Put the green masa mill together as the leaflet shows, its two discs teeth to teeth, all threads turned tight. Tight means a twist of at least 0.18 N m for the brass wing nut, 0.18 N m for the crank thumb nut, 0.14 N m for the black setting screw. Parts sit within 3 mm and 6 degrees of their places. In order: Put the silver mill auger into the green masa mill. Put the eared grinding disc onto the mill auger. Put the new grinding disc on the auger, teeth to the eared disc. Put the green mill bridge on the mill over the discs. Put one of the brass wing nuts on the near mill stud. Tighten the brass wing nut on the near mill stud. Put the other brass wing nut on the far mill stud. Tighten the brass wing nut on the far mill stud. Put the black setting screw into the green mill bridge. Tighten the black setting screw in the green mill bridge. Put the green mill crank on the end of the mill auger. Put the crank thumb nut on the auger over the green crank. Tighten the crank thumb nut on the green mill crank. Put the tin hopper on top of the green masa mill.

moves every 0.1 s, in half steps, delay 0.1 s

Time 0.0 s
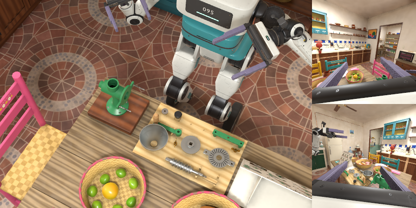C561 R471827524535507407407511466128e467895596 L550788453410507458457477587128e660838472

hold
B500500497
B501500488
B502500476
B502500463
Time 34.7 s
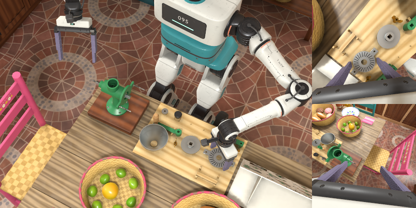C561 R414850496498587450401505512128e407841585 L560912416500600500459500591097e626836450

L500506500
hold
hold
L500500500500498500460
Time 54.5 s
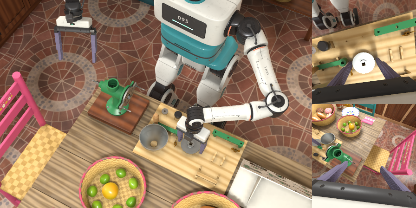C561 R414850496498587450401505512128e407841585 L531913430500600500584500446093e605843441

L500500500500498500460
L500500500500498500460
L500500500500500500460
hold
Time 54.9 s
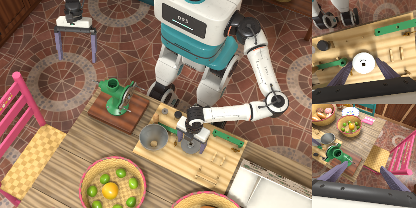C561 R414850496498587450401505512128e407841585 L531914430500600500585500447093e605843441

hold
L500500500500500500460
L500500500500500500490
L500500500500500500490
L500500500500500500490
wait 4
L500490500
L500478500
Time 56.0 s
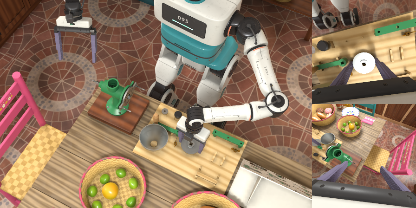C561 R414850496498587450401505512128e407841585 L531913430500600500584500446083e605843441

L498458500500500502500
L496442502502498504500
L488432509506490510500
L477432519511482517500
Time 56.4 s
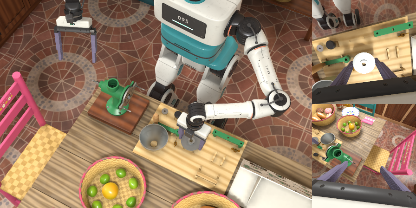C561 R414850496498587450401505512128e407841585 L530904431498600501585503448083e605841441

L463436528517474527500
L450442534525468533500
L442452539528466535500
L434460541532466535500
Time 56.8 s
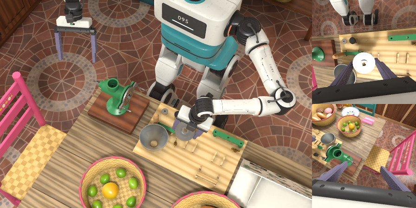C561 R414850496498587450401505512128e407841585 L521891437475596513591527469083e610839442

L432468543537466534500
L428470543539466532500
L426472543541468532500e506518506
L426474545543472532500
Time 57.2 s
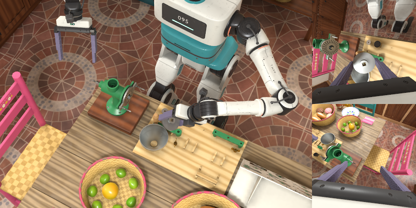C561 R414850496498587450401505512128e407841585 L506884446448581527584553504083e613842444

L424478545545474530500
L420480546545476528500
L420486548545478526500
L424490547543482524500
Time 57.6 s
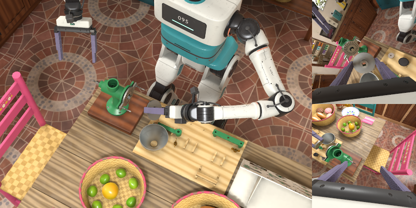C561 R414850496498587450401505512128e407841585 L489879456426556538568563539083e612849445

L440492535535488518500
L461496522522492511500
L481498511510496506500
hold
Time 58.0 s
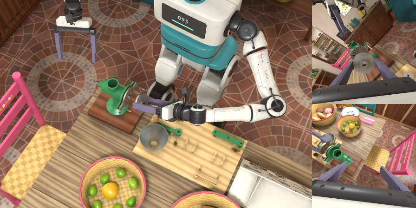C561 R414850496498587450401505512128e407841585 L477878463417538542556559558083e607858447

hold
hold
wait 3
L494498504504500506500
L490496508507500514500
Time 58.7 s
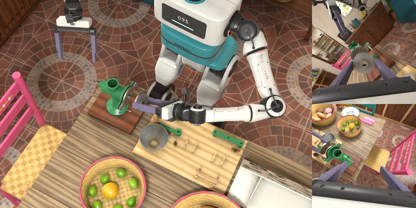C561 R414850496498587450401505512128e407841585 L477878463417537542556559558083e607859447

L484496509511500523500
L479496511513500527500
L477496513515500529500
L477494511515500529500
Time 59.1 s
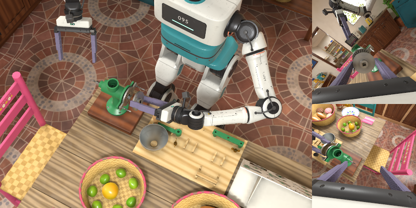C561 R414850496498587450401505512128e407841585 L473877465412518545545563563083e606868452

L479496511513500525500
L479496511509500518500
L484498509
L488498505502500502500
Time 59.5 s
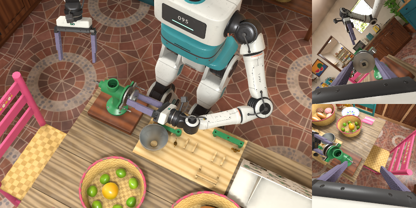C561 R414850496498587450401505512128e407841585 L468877467411500546535564568083e601880459

L494498504
hold
hold
L498498502
L496498504
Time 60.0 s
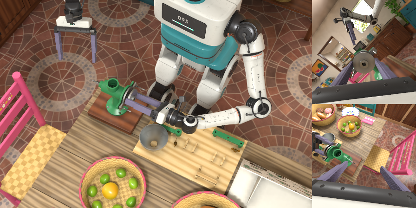C561 R414850496498587450401505512128e407841585 L467877468411500545535564569083e599880459

hold
L498498502
hold
L498500502
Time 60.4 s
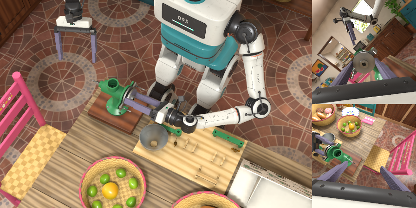C561 R414850496498587450401505512128e407841585 L466877468411500546535564569083e598880459

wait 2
L500498502
hold
L498498502
hold
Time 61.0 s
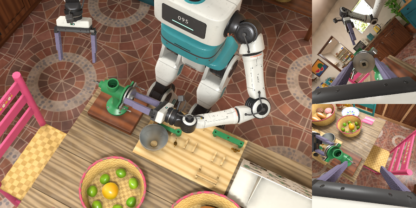C561 R414850496498587450401505512128e407841585 L466877469411500545535564569083e598881459

L496498502
L496498504
hold
hold
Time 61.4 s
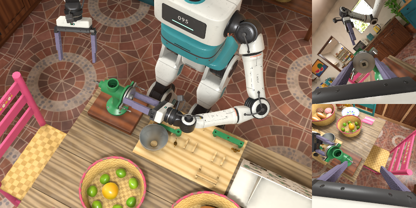C561 R414850496498587450401505512128e407841585 L465877469411500545535564569083e598881459

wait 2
L498498502
L494498504
L492498506
L494498504
hold
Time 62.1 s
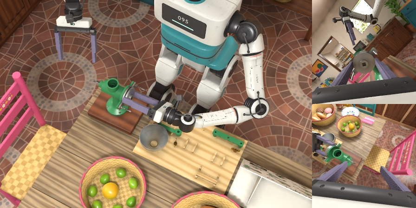C561 R414850496498587450401505512128e407841585 L464877470411500546535564569083e597881459

L498498502
hold
hold
L498500502500500500510
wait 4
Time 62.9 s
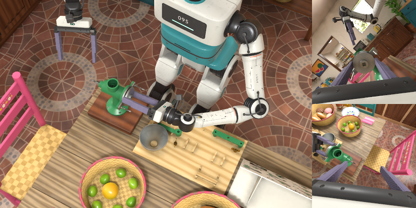C561 R414850496498587450401505512128e407841585 L464877470411500545535564569090e597881459

hold
hold
hold
L512500495
L523500489500500500467e520494497
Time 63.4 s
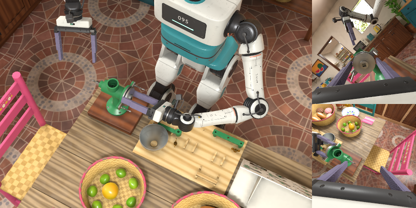C561 R414850496498587450401505512128e407841585 L464877470411500545535564569093e596881459

L521500489e518494497
L512500493e510496500
Le504498502
hold
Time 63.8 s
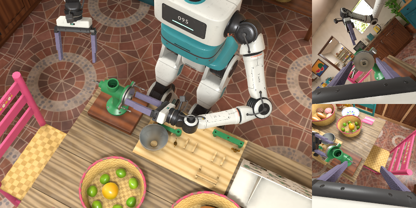C561 R414850496498587450401505512128e407842585 L468876468411500545535564569085e600880459

L496502502
L492502506
L490500506
L490498506
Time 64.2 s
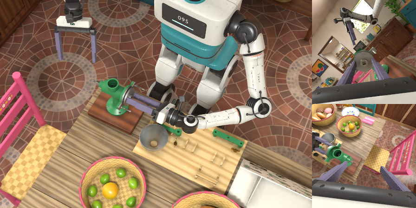C561 R414850496498587450401505512128e407841585 L467877468411500545535564569060e599880459

hold
L496500502
hold
hold
L506500496
